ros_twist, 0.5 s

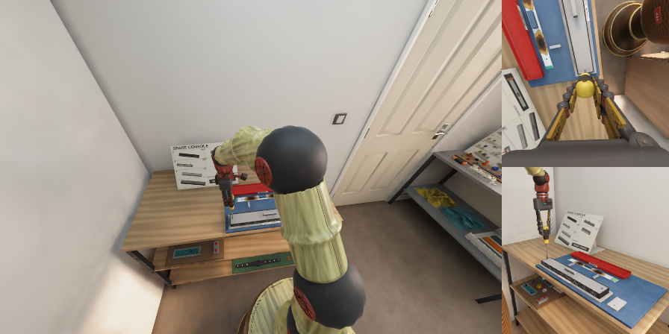R 561 68 223, -1 0 -100, -93 37 1, 30. Camera 54 161 900, 69 -28 -67, -38 -93 0

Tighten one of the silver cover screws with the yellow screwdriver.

twist: {linear: {x: 0.005, y: -0.007, z: 0.000}, angular: {x: -0.01, y: -0.01, z: -2.18}}
gripper: {position: 0.000}
